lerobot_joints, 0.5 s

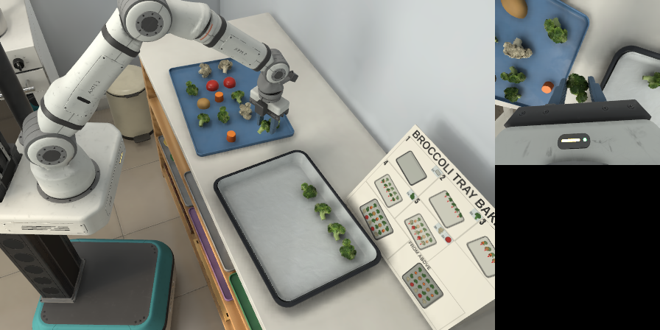R joints -20 38 93 1 50 -27, 605 202 102, -1 1 -100, 73 -68 -1, 40. Torso joints 534. Base. Camera 514 -705 1030, 3 63 -78, 100 0 4
{"j1.pos": -20.2, "j2.pos": 37.9, "j3.pos": 92.5, "j4.pos": 0.6, "j5.pos": 49.8, "j6.pos": -27.2, "grip.pos": 37, "t1.pos": 533.7, "forward.pos": 0.0, "left.pos": 0.0, "turn_left.pos": 0.0}

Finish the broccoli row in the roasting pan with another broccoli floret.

{"j1.pos": -9.9, "j2.pos": 45.1, "j3.pos": 80.9, "j4.pos": 0.4, "j5.pos": 54.0, "j6.pos": -48.7, "grip.pos": 33, "t1.pos": 533.7, "forward.pos": -0.2, "left.pos": 0.0, "turn_left.pos": 0.0}
